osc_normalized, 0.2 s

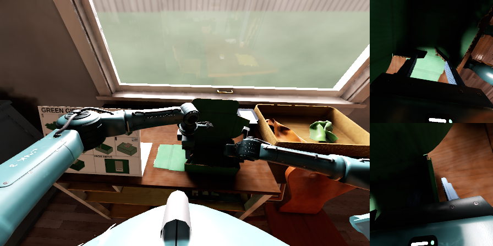R 475 -247 41, 54 -7 -84, -13 -99 0, 51. L 472 -36 82, 1 -1 -100, -99 11 -1, 69. Base. Camera 110 -3 573, 74 -3 -67, -4 -100 0

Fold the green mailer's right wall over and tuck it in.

[0.001, -0.037, -0.015, -0.007, -0.029, 0.002, 0.08, 0.000, 0.000, 0.000, 0.000, 0.000, 0.000, -0.28, 0.000, 0.000, 0.000]
